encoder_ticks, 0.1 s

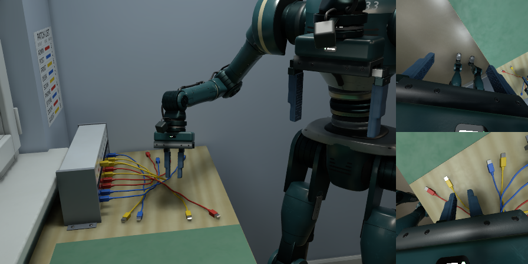R joints -19 44 8 115 52 -76 -23, 351 -360 117, 28 19 -94, 56 -83 0, 24. L joints 106 34 -93 81 102 -98 47, 524 181 426, 0 0 -100, 0 -100 0, 110. Torso joints 483. Base. Camera 1074 430 615, -68 -65 -33, -68 73 -4
1826,2552,2142,3359,2643,1185,1787,24,3253,2435,986,2969,3211,938,2587,110,483,0,0,2048

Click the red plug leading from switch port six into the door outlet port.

1828,2548,2098,3361,2648,1196,1702,24,3251,2435,985,2970,3210,940,2588,110,485,0,0,2048
